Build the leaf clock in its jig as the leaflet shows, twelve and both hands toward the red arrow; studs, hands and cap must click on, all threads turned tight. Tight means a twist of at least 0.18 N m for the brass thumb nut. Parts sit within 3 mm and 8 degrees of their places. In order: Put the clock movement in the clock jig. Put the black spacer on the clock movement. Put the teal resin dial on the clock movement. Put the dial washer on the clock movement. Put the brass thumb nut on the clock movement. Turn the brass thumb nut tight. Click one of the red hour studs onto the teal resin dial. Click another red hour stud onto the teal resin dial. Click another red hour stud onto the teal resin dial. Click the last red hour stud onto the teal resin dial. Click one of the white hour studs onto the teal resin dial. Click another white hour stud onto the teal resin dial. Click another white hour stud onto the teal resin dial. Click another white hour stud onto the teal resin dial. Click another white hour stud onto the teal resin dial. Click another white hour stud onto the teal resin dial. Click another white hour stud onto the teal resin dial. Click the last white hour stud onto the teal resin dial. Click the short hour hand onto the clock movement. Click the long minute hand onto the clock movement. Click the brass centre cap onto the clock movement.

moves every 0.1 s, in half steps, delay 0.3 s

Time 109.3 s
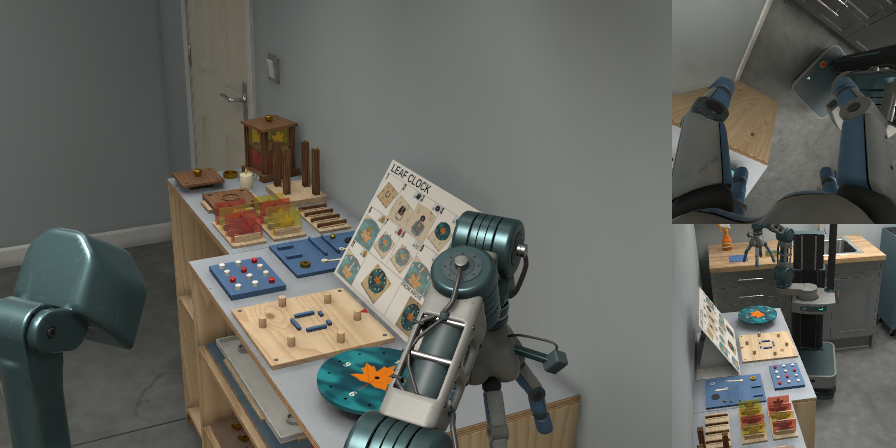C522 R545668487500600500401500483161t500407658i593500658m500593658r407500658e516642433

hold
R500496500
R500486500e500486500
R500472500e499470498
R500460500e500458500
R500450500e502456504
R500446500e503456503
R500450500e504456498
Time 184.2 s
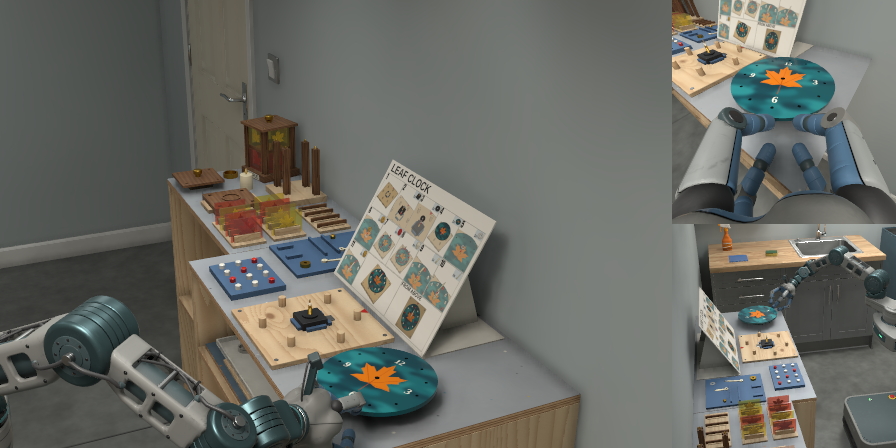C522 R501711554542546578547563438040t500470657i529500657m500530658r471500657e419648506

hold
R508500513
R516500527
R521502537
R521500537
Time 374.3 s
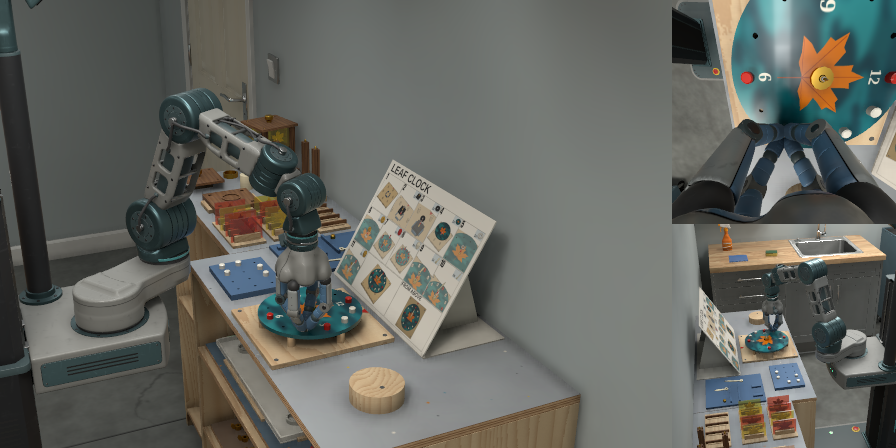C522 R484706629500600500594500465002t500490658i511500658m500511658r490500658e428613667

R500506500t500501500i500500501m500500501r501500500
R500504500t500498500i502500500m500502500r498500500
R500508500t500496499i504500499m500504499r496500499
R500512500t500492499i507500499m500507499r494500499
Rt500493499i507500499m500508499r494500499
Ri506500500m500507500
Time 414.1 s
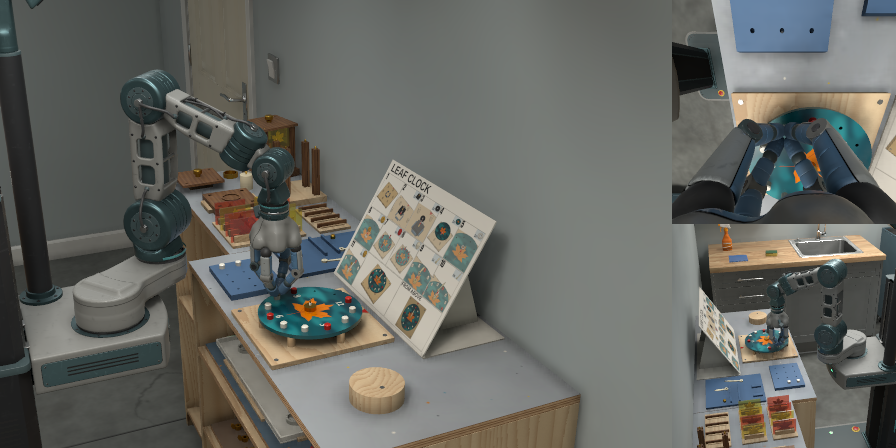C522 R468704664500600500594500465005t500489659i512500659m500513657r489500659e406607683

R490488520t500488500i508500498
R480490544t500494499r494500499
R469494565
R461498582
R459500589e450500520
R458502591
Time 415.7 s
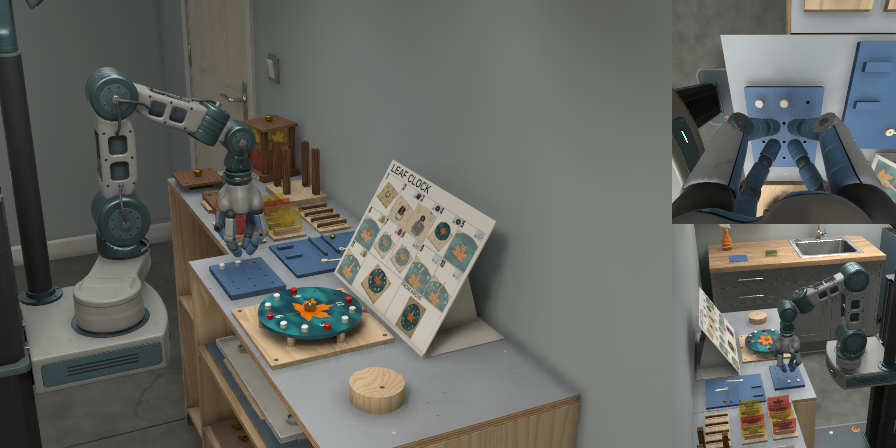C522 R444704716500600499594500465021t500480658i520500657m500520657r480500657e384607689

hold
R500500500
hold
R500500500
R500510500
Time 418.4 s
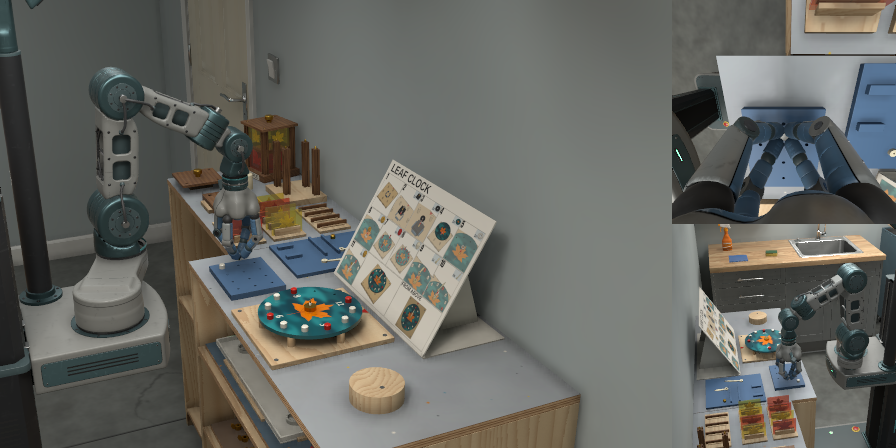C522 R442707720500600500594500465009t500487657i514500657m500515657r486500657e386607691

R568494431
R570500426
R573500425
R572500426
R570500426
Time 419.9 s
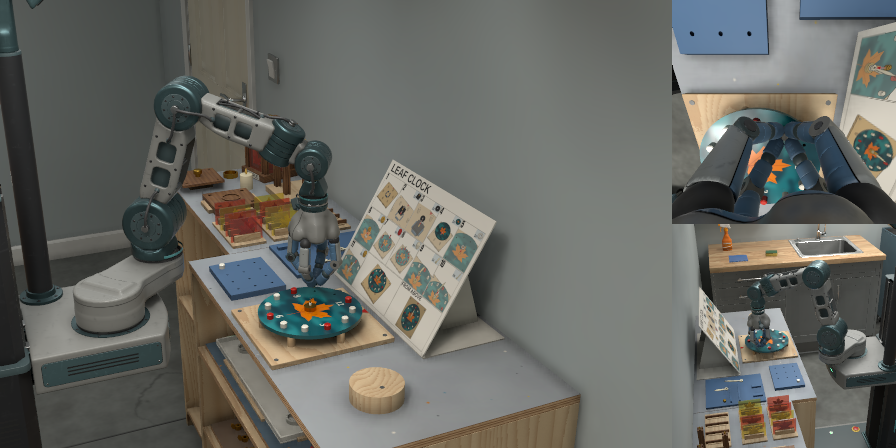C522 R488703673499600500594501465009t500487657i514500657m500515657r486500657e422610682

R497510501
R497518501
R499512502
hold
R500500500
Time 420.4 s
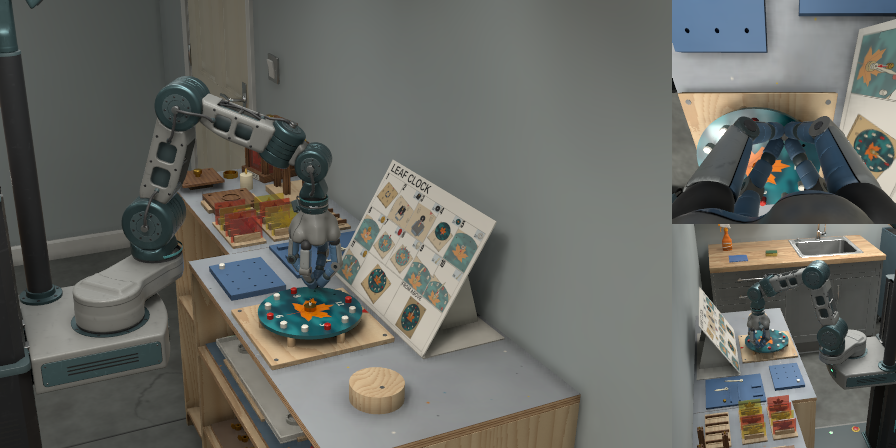C522 R488705673500600500594500465009t500487657i514500657m500515657r486500657e422610682

hold
Rt500503498i494500497m500494497r506500497
Rt500501499i498500499m500498499r502500499
Rt500499500i501500500m500501500r499500500
Rt500497500i503500500m500503500r497500500
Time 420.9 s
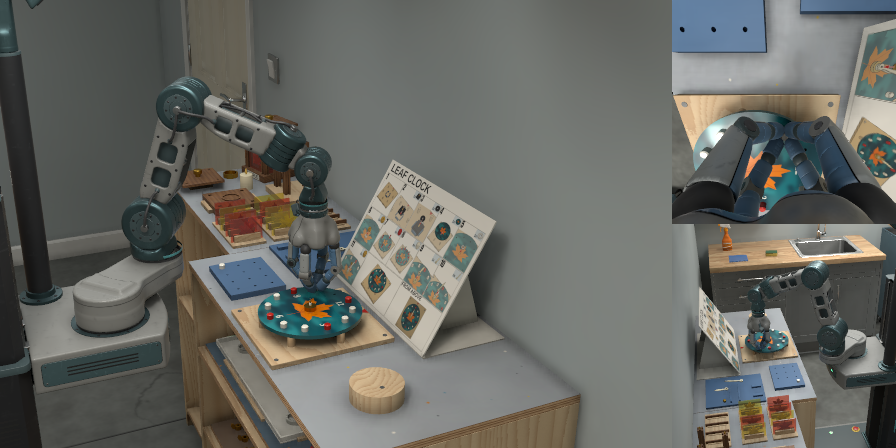C522 R488706673500600500594500465009t500487657i514500657m500515657r486500657e423611682

Rt500497500i503500500m500503500r497500500
hold
Rt500498500m500501500
R500496500
R500494500
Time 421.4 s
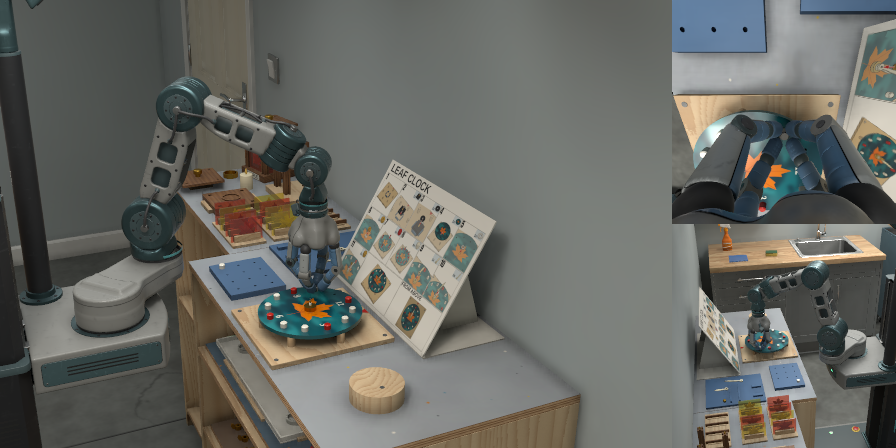C522 R488706673500600500594500465015t500484657i517500658m500517657r483500658e423611682

R500494500
hold
hold
Rt500504500i495500500m500495500r506500500
hold
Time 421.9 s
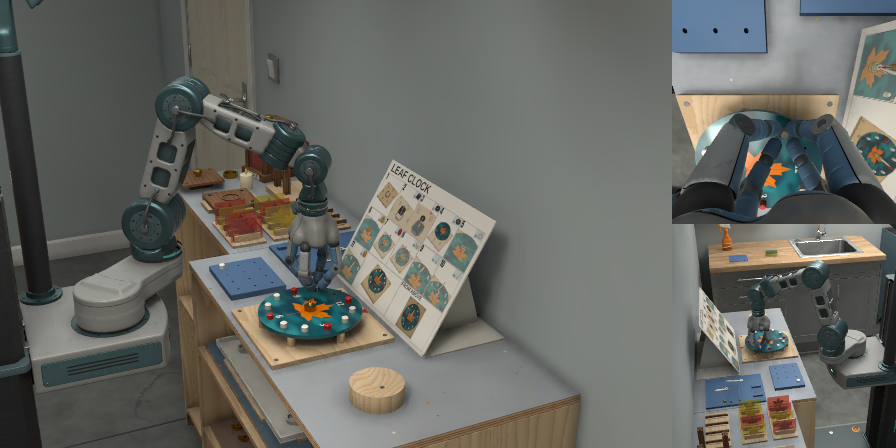C522 R487705673500600500594500465017t500482657i517500658m500518657r482500658e422610682

Rt500505500i495500500
Rt500505500i494500500m500495500r506500500
Rt500505500i494500500m500495500r506500500
Rt500505500i494500500m500495500r504500500
Rt500506500i499500499m500500499r501500499
R500506500t500503498i494500497m500496498r506500497
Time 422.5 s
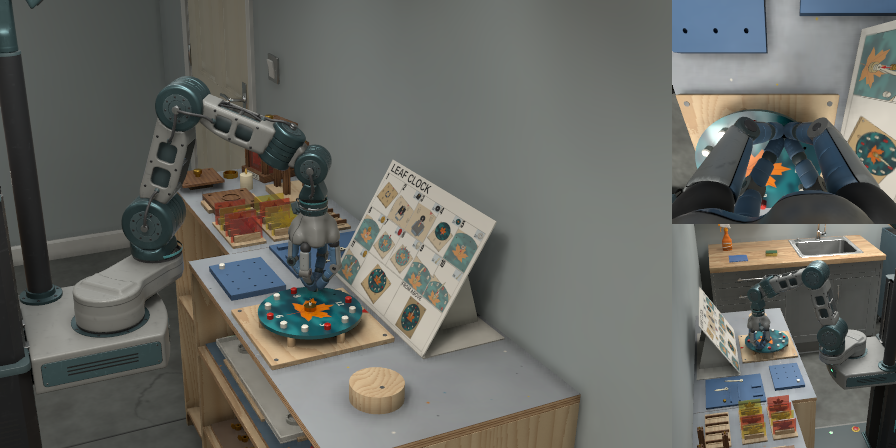C522 R488705673500600500594500465007t500487658i512500658m500513658r488500658e422610682

R500514500t500505496i490500494m500491495r511500494
R500518500t500506496i488500494m500490495r512500494
R500520500
R500520500t500506497i489500495
Rt500504498i492500496m500493497r509500496
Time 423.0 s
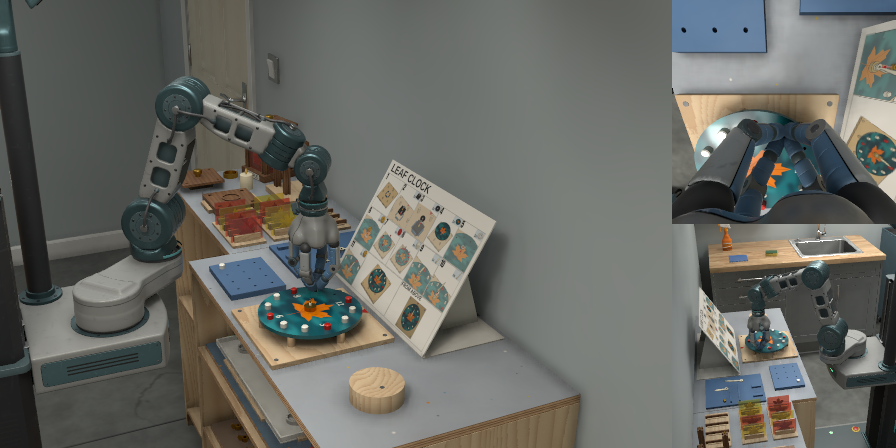C522 R488706673500600500594500465004t500489658i511500658m500512658r489500659e422610682

R500510500t500501499i497500499m500498499r503500499
R500502500t500499500i501500500m500501500r499500500
R500504500t500497500i503500500m500503500r497500500
R500510500t500495500i505500500m500505500r495500500
Rt500495500i508500499m500507500r492500499
Rt500496500m500507500r492500499
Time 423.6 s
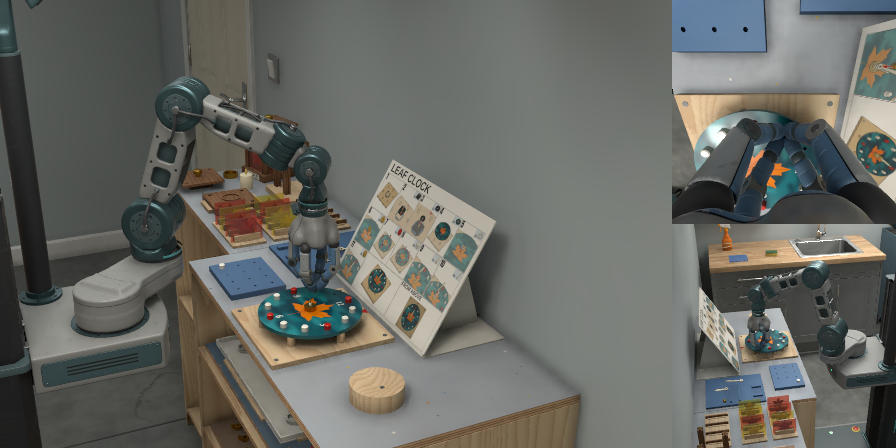C522 R488706673500600500594500465005t500488658i512500659m500513658r488500659e422611682

Ri505500499m500503500
Ri500500499m500499500r500500499
Rt500506500i495500500m500494500r505500500
Ri495500500r505500500
Rm500494499r504500500
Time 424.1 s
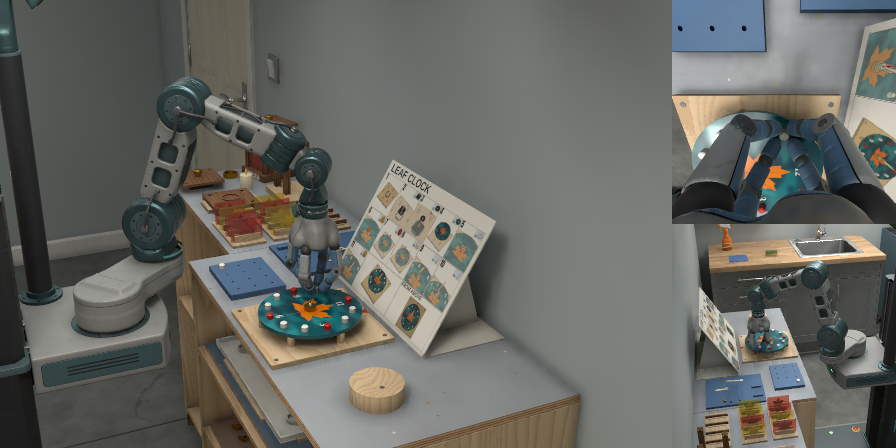C522 R488707673500600500594500465018t500483658i519500658m500519658r481500658e423611681

Rt500501499i495500500m500499499r505500500
Ri495500500m500499499r505500500
Rt500503499i499500500m500497499r501500500
Rt500507498i495500497m500492497r504500497
Rt500509496i491500494m500488494r509500494
Rt500510495i487500493m500486493r512500493
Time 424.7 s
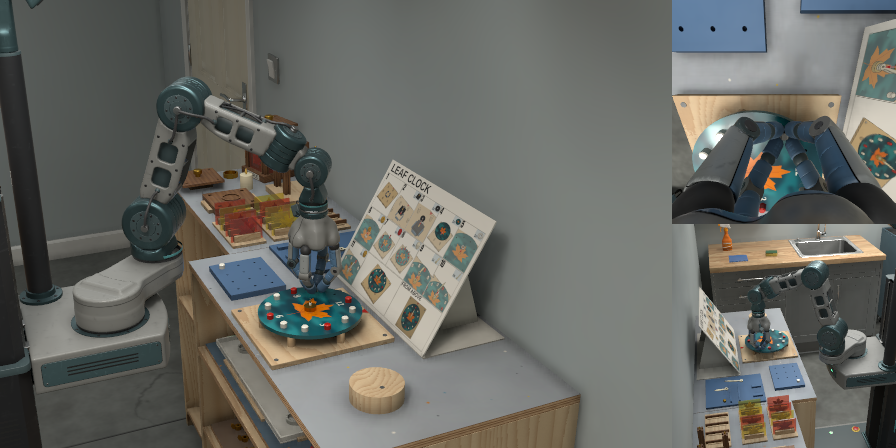C522 R488707673500600500594500465011t500486658i514500658m500516658r486500658e423611681

Ri488500493
Ri489500494
R500498500
R500494500
R500492500t500506497i493500496m500490495r506500497
R500490500i496500498m500492496r503500498
R500488500i496500498r503500498
R500488500r504500498
Rt500504501i499500502m500497501r501500502
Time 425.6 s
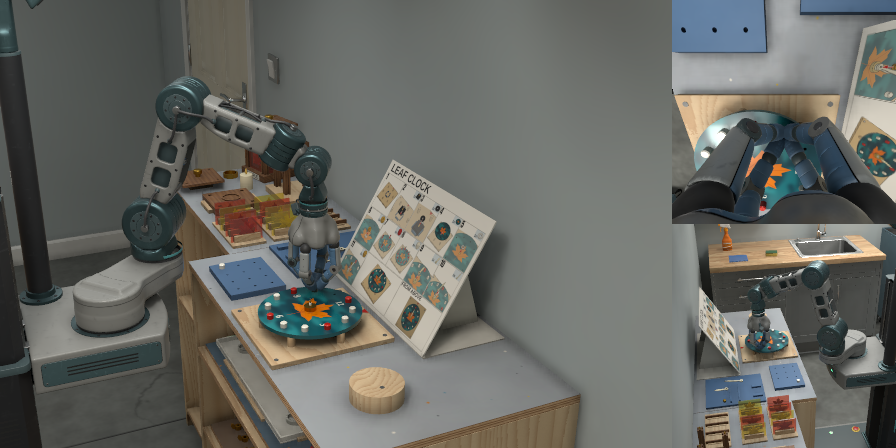C522 R487706673500600500594500465003t500490657i511500656m500512656r489500655e422610682

hold
Rt500505500i497500501r502500502
Ri494500500m500494500r505500500
R497496503t500492497i508500499m500508499r492500499
R487490512r492500499
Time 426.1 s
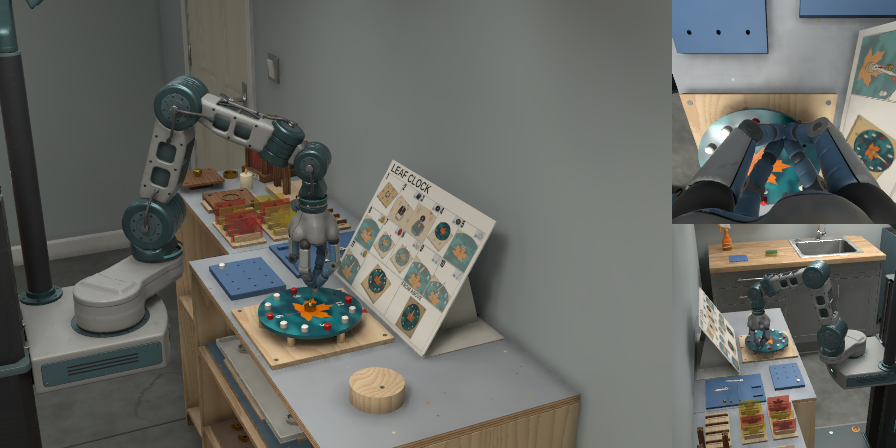C522 R487704673500600500594500465003t500490659i512500658m500512658r488500657e422610682

R467488526t500491498
R444492543
R427498558
R418500566
R415500569
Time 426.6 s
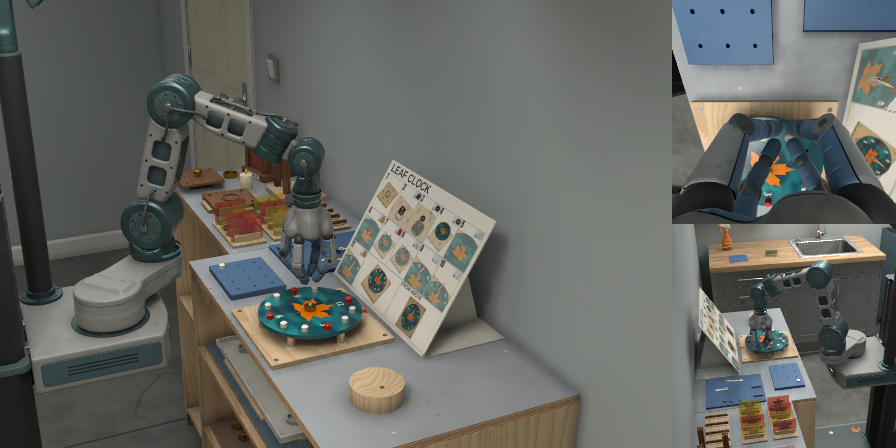C522 R483702677500600500594500465018t500481657i519500657m500519658r481500658e418609683

R413500568
R413502568
R415502569
R415502569
R415502569
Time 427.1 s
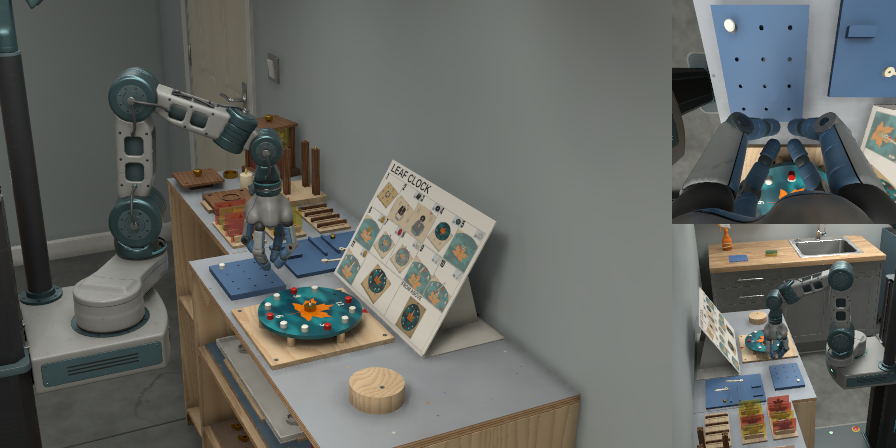C522 R460702695501600500594499465021t500480657i520500657m500520658r480500658e396607688

R421508564
R430516557
R449526541
R470532523
R488528508
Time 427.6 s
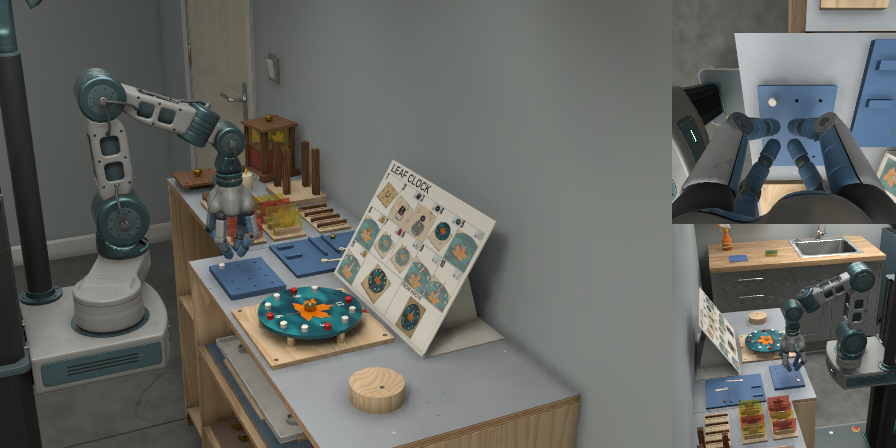C522 R438704713500600500594499465021t500480657i520500657m500520658r480500658e379607687

R497514503
hold
hold
hold
R501510498
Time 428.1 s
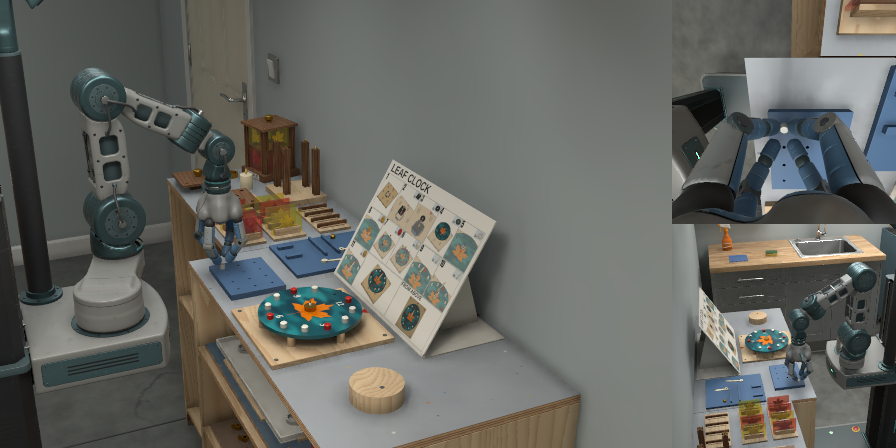C522 R432710717500600500594500465021t500480657i520500657m500520658r480500658e378607687

R501520498
R502522501
R500518500
R500510500e501502509
R500504500
hold
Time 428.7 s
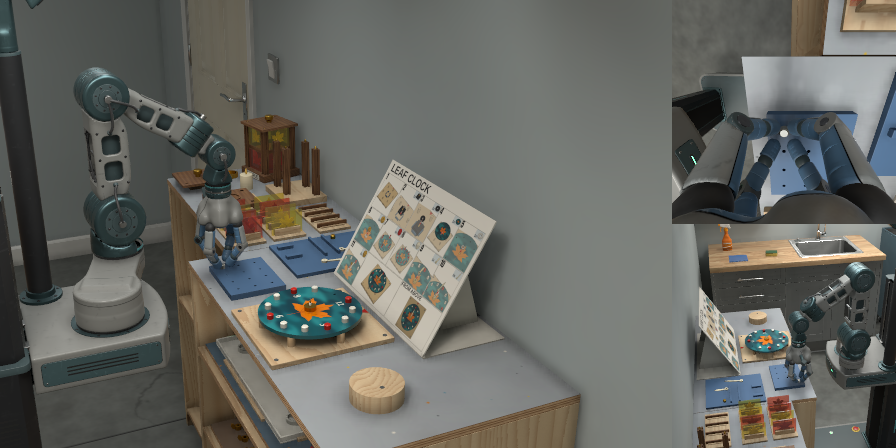C522 R432713717500600500594500465021t500480657i520500657m500520658r480500658e380607688

Rt500504500i495500500m500495500r505500500
hold
Rt500505500i495500500m500495500r505500500
Rt500505500i495500500m500495500r505500500
Rt500505500i495500500m500495500r505500500
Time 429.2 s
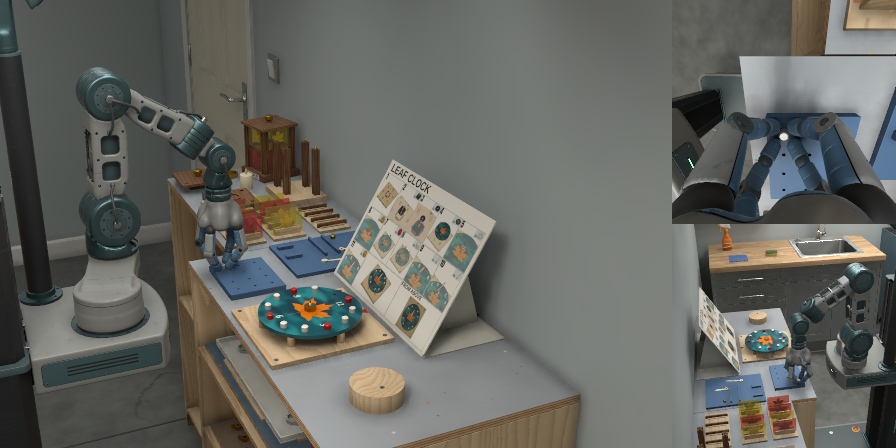C522 R432714717500600500594500465021t500480657i520500657m500519657r480500657e380607689

Rt500501499i498500499m500498499r502500499
Rt500503497i494500496m500494496r506500496
Rt500504497i492500495m500492495r508500495
R500498500
R501480498i493500497
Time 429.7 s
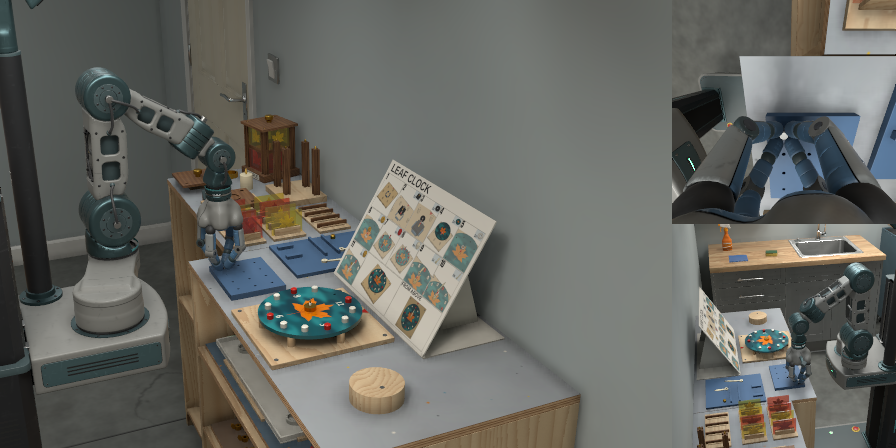C522 R432714717500600500594500465011t500485658i515500658m500514658r485500658e380607689

R504460495
R515450488
R528452481
R546462468
R561474456
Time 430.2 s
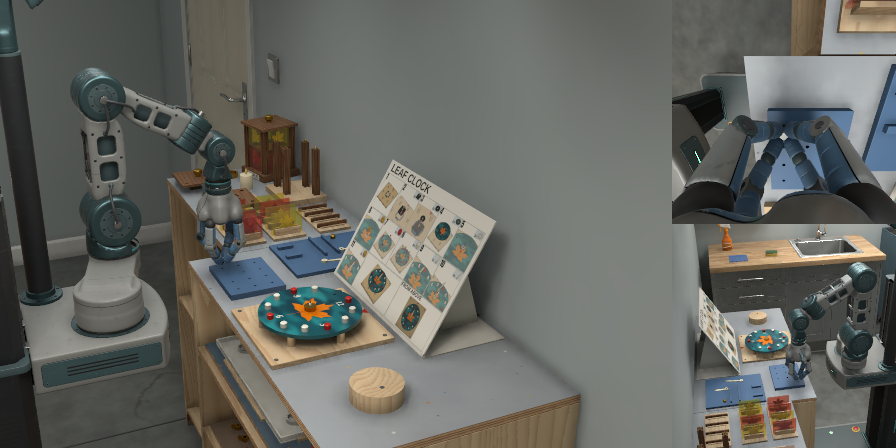C522 R433708716500600500594500465009t500485657i514500657m500514657r486500657e377607688

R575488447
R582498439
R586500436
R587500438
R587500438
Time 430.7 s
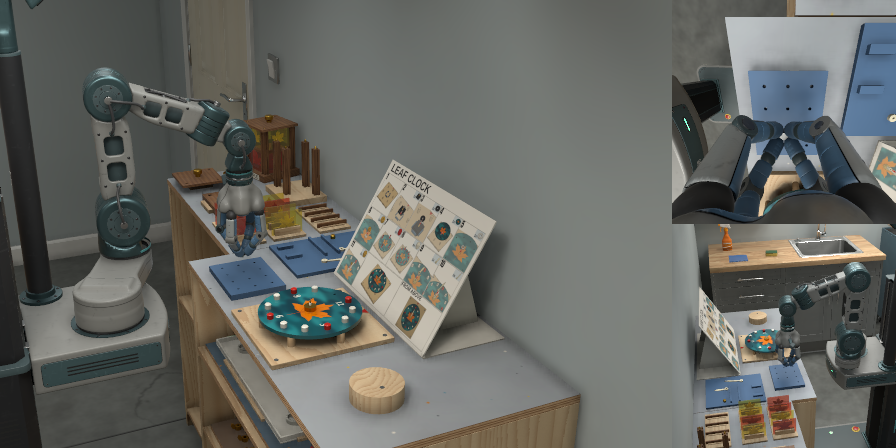C522 R448701706500600500594500465009t500485657i514500657m500514657r486500657e382607688

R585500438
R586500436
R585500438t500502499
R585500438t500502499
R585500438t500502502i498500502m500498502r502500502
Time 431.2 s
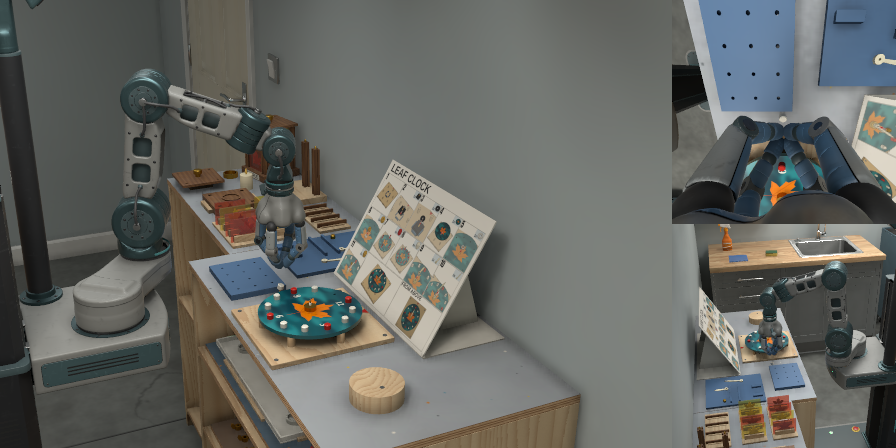C522 R471701689499600500594501465005t500488656i511500656m500511656r489500656e403608687

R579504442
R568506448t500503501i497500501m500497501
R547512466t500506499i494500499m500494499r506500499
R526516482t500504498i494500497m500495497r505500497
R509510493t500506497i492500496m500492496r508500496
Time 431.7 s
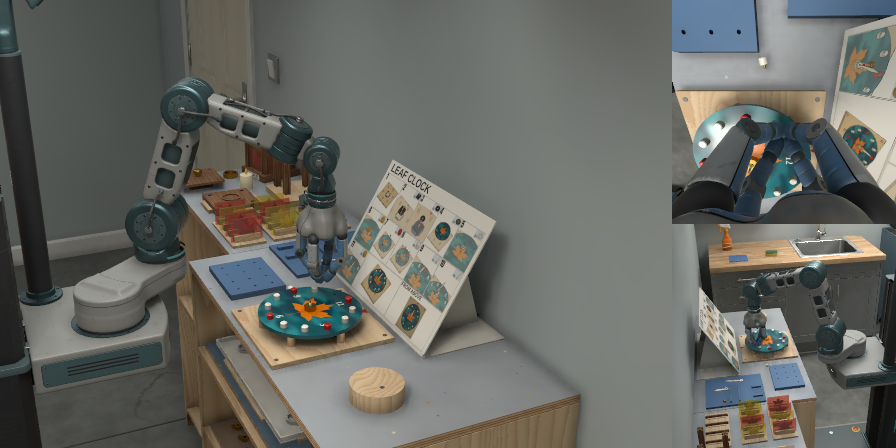C522 R493702673499600500594501465005t500488658i512500659m500512658r488500658e425611681

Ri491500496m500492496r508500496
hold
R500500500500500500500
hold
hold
